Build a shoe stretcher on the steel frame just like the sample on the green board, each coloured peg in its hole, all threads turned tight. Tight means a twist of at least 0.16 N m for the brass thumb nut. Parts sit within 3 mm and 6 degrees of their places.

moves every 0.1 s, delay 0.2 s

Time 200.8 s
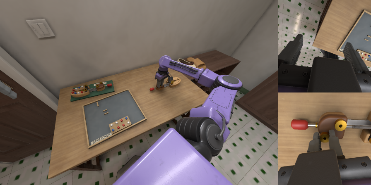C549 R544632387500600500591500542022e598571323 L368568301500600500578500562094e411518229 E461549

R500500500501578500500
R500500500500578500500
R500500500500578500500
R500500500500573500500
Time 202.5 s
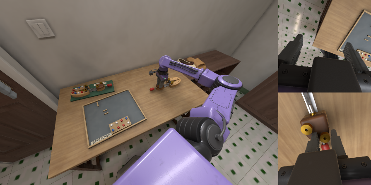C549 R544632387500600500533500406029e598571323 L368568301500600500578500562094e411518229 E461549

R500500500500429500500
R500500500500424500500
R500500500500423500500
R500500500500422500500
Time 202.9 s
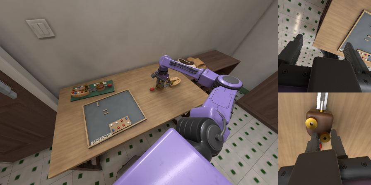C549 R544632387500600500582500442029e598571323 L368568301500600500578500562094e411518229 E461549

R500500500500423500500
R500500500500423500500
R500500499500423500500
R500500499500423500500
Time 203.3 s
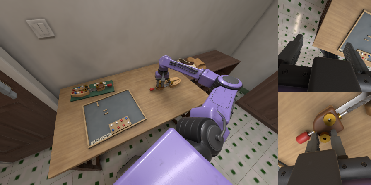C549 R544632387500600500597500525029e598571323 L368568301500600500578500562094e411518229 E461549

R500500499500423500500
R500500500500423500500
R500500500500423500500
R500499500500422500500
